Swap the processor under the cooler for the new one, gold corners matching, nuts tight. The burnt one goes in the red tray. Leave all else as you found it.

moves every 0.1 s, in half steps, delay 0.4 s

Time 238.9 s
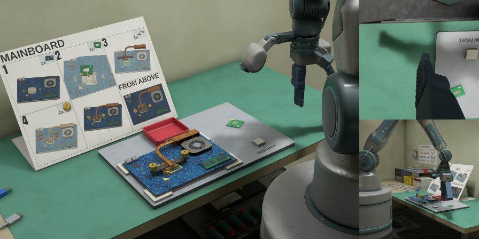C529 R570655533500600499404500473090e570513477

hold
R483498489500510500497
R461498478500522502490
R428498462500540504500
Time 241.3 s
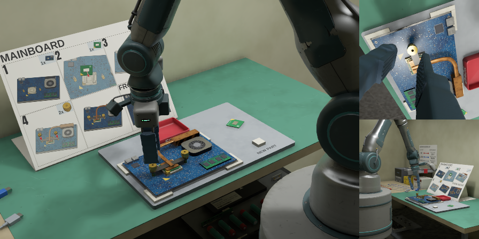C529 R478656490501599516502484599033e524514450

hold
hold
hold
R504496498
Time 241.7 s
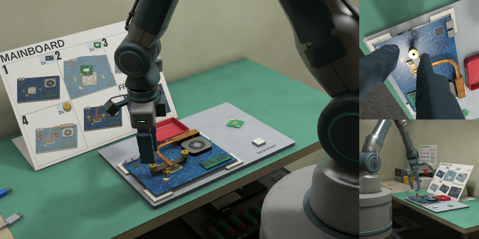C529 R478656490501599516503484599030e523514449

R504494498
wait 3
R502508502
R504518504
R504534506
R504540508500500500497
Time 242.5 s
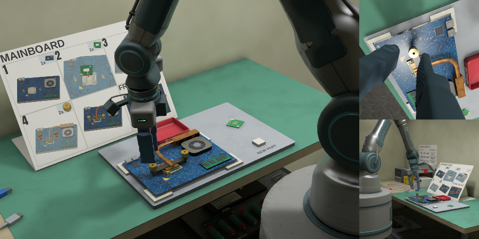C529 R478656490501599516503484599030e523514449

R504540506
R504530502
R504518500
R502508498
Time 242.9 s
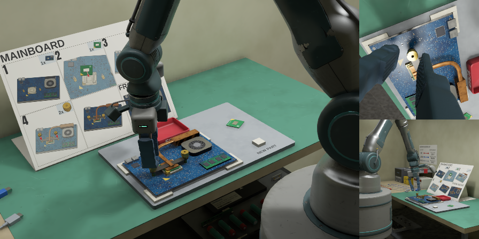C529 R478661491501599516503484599030e521516451

hold
R502500498
hold
hold
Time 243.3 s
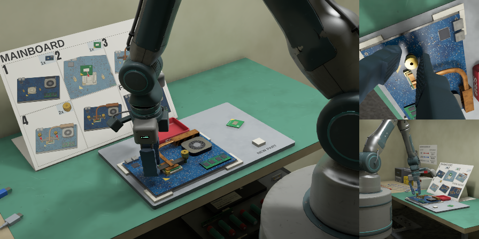C529 R478667492501599515504485599027e517520455

R502498498
R502498496500500500473
hold
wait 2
R502496500500492500500
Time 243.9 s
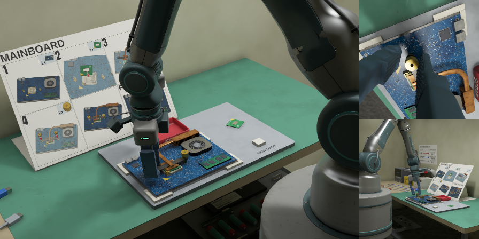C529 R478668491501599515504485599027e516520455

R498496500500458500500
R494496498500422500500
R494496498500406500500
R494496496500410502500
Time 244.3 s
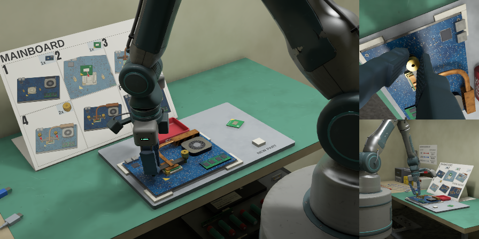C529 R478668491501599515503485599016e516520455

R494496496500416502500
R494496496502418502500
R496496494502420500500
R496496494502420500500
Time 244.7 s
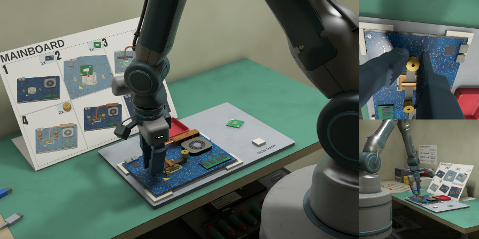C529 R477668491493599513453485587016e518520456

R496496496500434502500
R498496498500464502500
R498496500
hold
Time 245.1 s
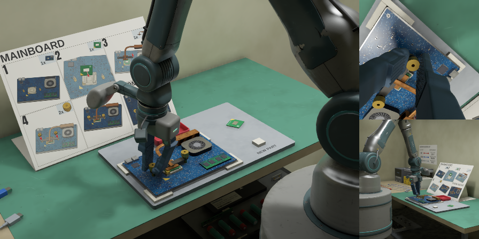C529 R476668489487599508413485547016e519519457

hold
R502498498500500500500
hold
hold
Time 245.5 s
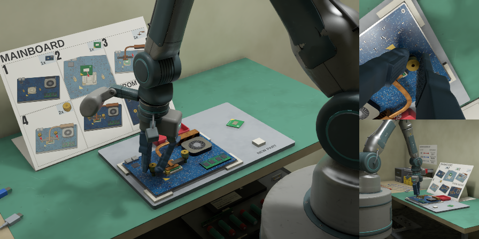C529 R476668489486599504405485526016e520519458

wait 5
R502498498500500500510
R502498498500500500506
hold
hold
R504496496
R503494484
R499494472
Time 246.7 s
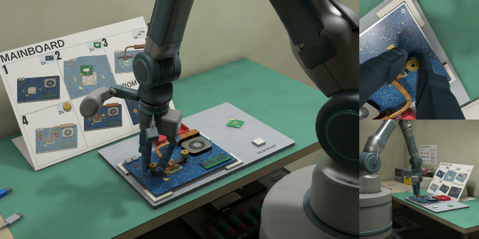C529 R476668489486599504405485526026e520519458

R491494478
R486494493
R491496516500500502500
R503498530
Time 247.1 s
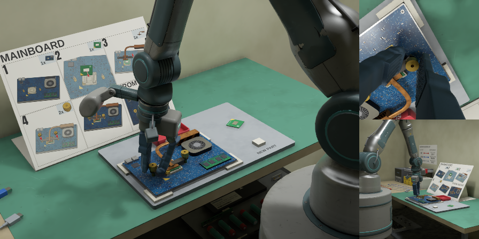C529 R476667488486599504405485526023e520519458

R508498538
R508496536
R513496523
R518496505
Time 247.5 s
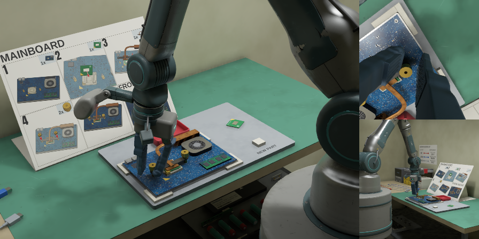C529 R474667486486599504405485526023e519519457

R513498483
R502498468502500500500
R496498460
R496498460
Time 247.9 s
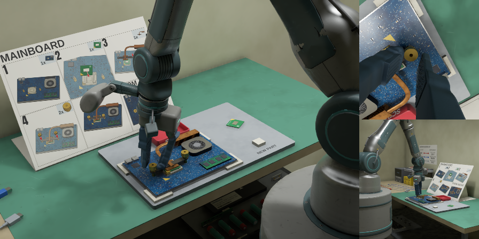C529 R476667493485599503405485526023e521520460

R489498475
R486498493
R491498516
R503496530
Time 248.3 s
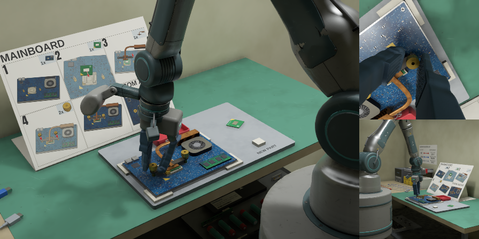C529 R476667488485599505405484526023e521519457

R508496538
R508496536
R513496523
R518496505
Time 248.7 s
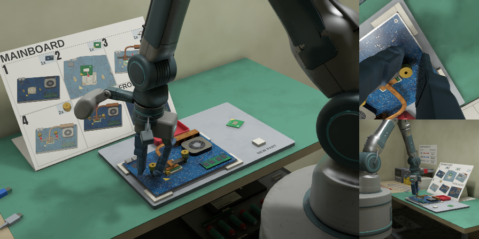C529 R474667486486599504405485526023e519519457

R513496483
R502498468
R496498460
R494498462
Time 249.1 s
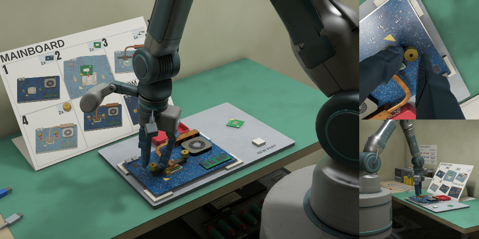C529 R476667493485599504405485526023e521520460

R489498475
R486498493
R491498516
R503498530
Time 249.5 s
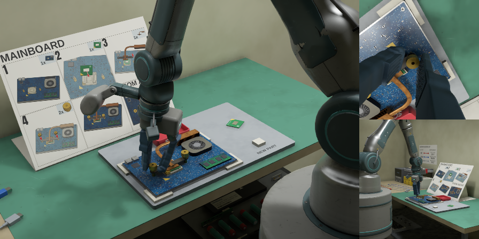C529 R476667488485599505405484526023e521519457

R506496538
R508496536
R515496523
R518496505
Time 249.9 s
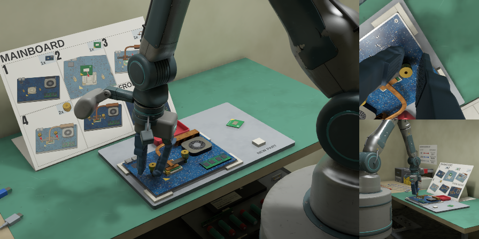C529 R474667486486599504405485526023e519519456

R513496483
R502496468
R496498460
R494498460
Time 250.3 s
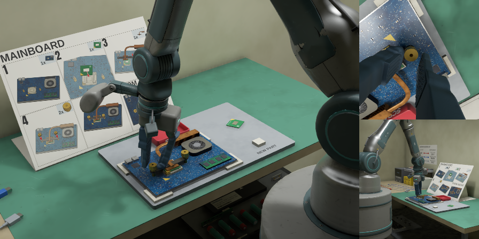C529 R476667493485599504405485526023e521520460

R489498475
R486498493
R491498518
R503498530
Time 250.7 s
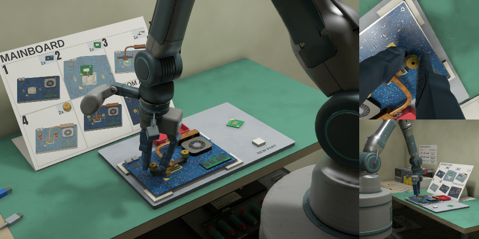C529 R476667488485599505405484526023e521518457

R506496538
R508496536
R515496523
R518496505
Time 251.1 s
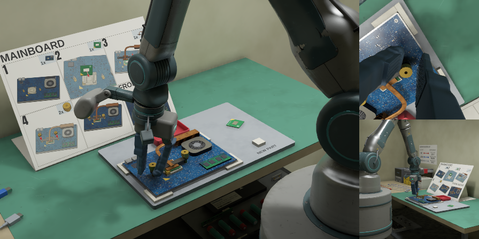C529 R474667486486599504405485526024e519519456

R513496483
R502496468
R496496458
R494498460
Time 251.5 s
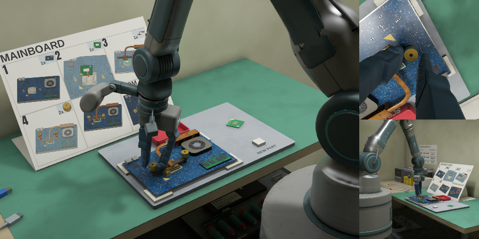C529 R476667493485599504405485526023e521520460

R489498475
R486498495
R491498518
R503498528
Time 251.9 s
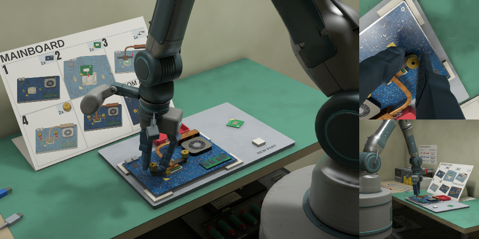C529 R476666488485599505405484526023e521518457

R506496538
R508496536
R513498523
R518500507
